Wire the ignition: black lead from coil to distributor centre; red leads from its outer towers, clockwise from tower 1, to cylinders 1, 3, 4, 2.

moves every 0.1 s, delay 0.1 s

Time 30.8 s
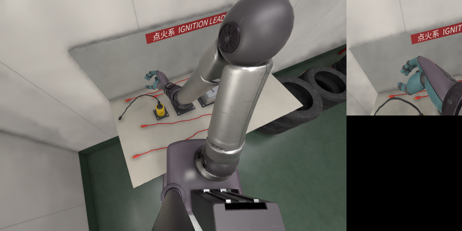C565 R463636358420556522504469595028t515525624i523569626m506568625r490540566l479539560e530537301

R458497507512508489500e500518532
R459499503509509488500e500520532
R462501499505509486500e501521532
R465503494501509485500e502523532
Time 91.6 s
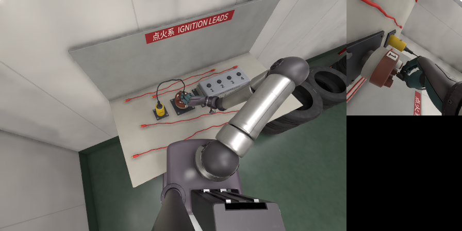C565 R517679368443516581418501442000t516556615i524565625m506565625r490540566l478539560e590584324

R507502512501502499500t500449509
R507502512501502498500t501448510
R506502512500502498500t501447510
R499502510498501498500t500475505m500499501
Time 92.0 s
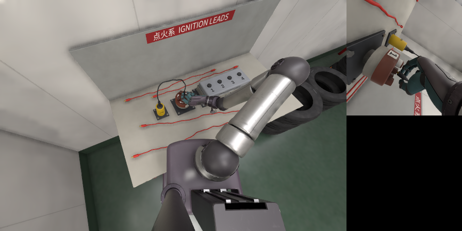C565 R519679369444516581418501443046t517509624i524571626m506569625r490540566l478539560e590584323

R497501507496501496500t499513501
R495500507494502495500t498522500i500493499m500495500
R495499505493501495500t499518499i500492499
R495499502494501496500i500491499m500496499
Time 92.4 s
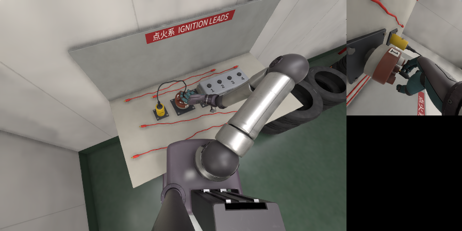C565 R517679371445522581418501443029t515523625i524569626m506566626r490540566l478539560e588581323

Rm500499500
Ri499494499m500501500
Ri499495499
hold
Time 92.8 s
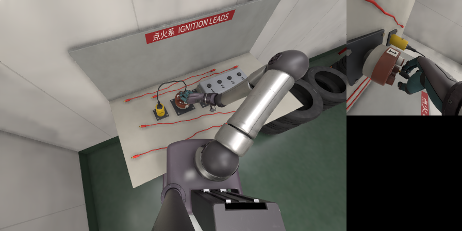C565 R516679371446526580417501444024t515527624i524565626m506566625r490540566l478539560e586579324

hold
R498498494499499500500t500505500i500498500m500495500
R497497488i500499500
R496496488t500505500m500495500
Rt500505500m500495500
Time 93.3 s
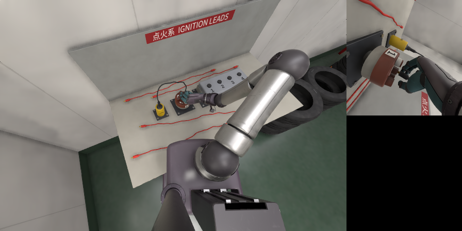C565 R516679368446527579418501443016t515531624i524564626m506561625r490540566l478539560e586578323

Rt500505500m500495500
R499499498t500505500m500495500
Rt500501499i500499499m500499499
Rt500507497i499496499m500497498r500500499l501500499
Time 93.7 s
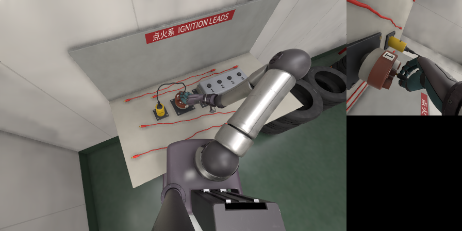C565 R515678368445527579418501443012t515534625i524564625m506558626r490540566l478539560e586577323

Rt501514495i499493498m499494496r500500497l501500497
Rt501517494i499492498m499492496
Rr500500497l501500497
Ri499493498r500500497l501500497
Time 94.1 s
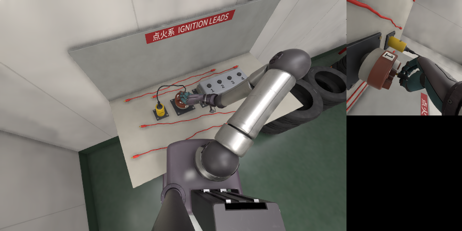C565 R515678368445527579418501443006t515538623i523561625m506556624r490540563l479539557e586577323

Rt502513496m500493497
Rr500500497l500500498
Rt501508498i499496499m500496499
Rt500503499i500499499m500499499r500501500l501500500
Rt500499500i500501500m500501500r500500502l500500501
R501500499503500502500t500497500i500503500m500503500
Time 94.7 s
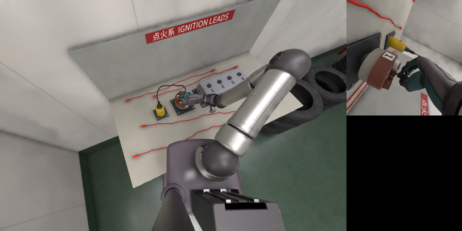C565 R515678368445527579418501443008t515536624i523562625m506557625r490540560l479539554e586577323

R502501498506500504500t500495500i500505501m500505500l500500501
R502501496508500506500t500493500i500506500m500509500r500500502l500500502
R502501495509500506500t500494500i500502500m500508500r500500503l500500503
R502501496507500505500m500504500r500501503
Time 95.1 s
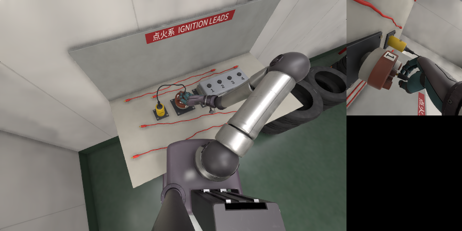C565 R516678367444519581418500443022t515530624i523567625m506565625r490540563l479539557e589582323

Rt500498500r500500502
Rr500500502l500500502
hold
hold
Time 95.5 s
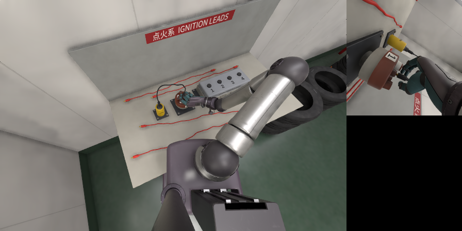C565 R516679367444515581418500443023t514528624i523566625m506566625r490540566l478539559e590584323

R499500499t501503501i500497501m500496501
R499500499500499501500
Rt500504500i500496500m500495500
Rt500505500i500494500m500494500
Rt500505500i500494500m500494500
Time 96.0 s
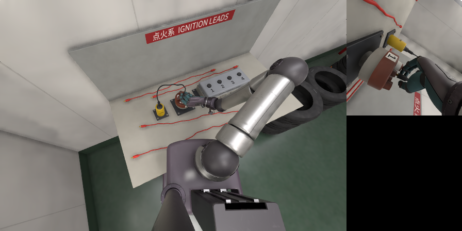C565 R516679367443515581418500443016t515531624i523563626m506562626r490540566l478539560e590585323

Rt500504500i500494500m500494500
Rt500505498i500498498m500498498
Rt501512496i499495498m500496497r500500498l501500498
Rt502518494i499493497m500494496r500500497
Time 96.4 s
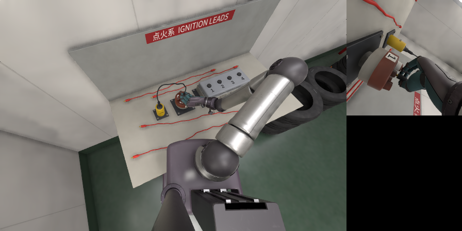C565 R516679367443514581418499442012t515533625i524560626m506559626r490540566l478539560e590585323

Rt502517494i498492497m500493496l501501497
Rt502517494i498490497m499492496r500500497
Rr500500497l501500498
Rl500500498
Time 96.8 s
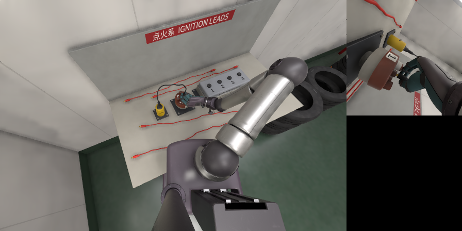C565 R516679367443514581418500442009t515535624i523560626m506558625r491540562l479540556e590585323

Rm500492497r500500497l500500498
R499499499499500500500t502522491i498488495m500489495l500500498
R499500500495500501500t505539479i497479490m499481490r499501498l500501498
R499502502490500502500t509552462i495470484m498473483
R501505503487501503500t510552462r499501498l500501498
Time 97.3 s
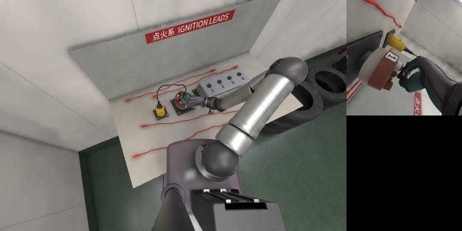C565 R515679367443516580418498442007t515536624i526558625m507558625r490541559l479540553e590584324

R502507503486501504500t510552462m497472482r500501498
R502509502487501506500i493470484l500501498
R502510501488501507500t512550462i494470483r500501499
R502511500489501507500e505516503
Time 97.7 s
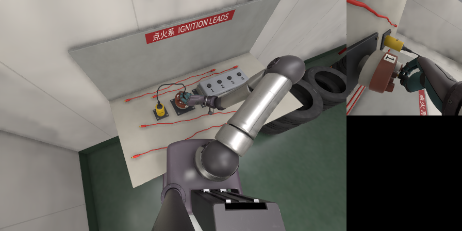C565 R515680368442524578419486444005t511538622i524558625m506558625r490542557l478541551e589585325

R503512500491501506500t515548464i494469483m498471480r500502499
R502512499494501505500t515548464i494470484m498471481
R502513498
Rt516543467m498475483
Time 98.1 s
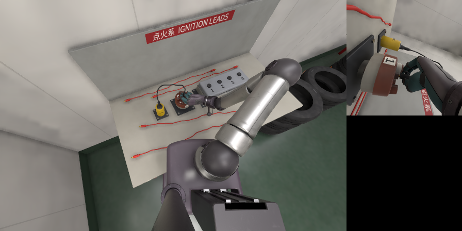C565 R515682369441526576419475446000t506545619i523557625m506554624r490543556l478542551e590589326

Rt517542468i494470484m498474483
R503509492500501502500
R504509492502501505500
R505510492504500507500
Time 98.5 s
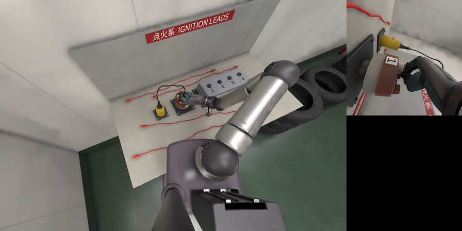C565 R515682369441524577420472447000t505546619i524556625m506554624r490543556l478542551e591592326

R505510492507500506500
R505510491508500502500
R505509490508500499500
R504508491506500494500
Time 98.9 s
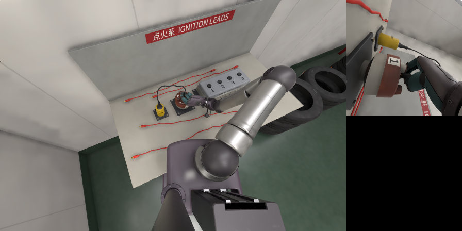C565 R515682369440515578422469446000t504546619i524556625m506554625r490543556l478542551e593597325

R504507491505499491500
R503504492505499487500
R503500492506499485500
R502497492509500483500
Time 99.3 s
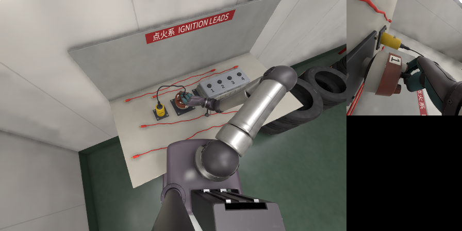C565 R515682369440516579420478444000t505545619i524556625m506553624r490543556l478542551e592593325

R502495491511500483500
R501495491510500487500
R501495491
Rt515544466
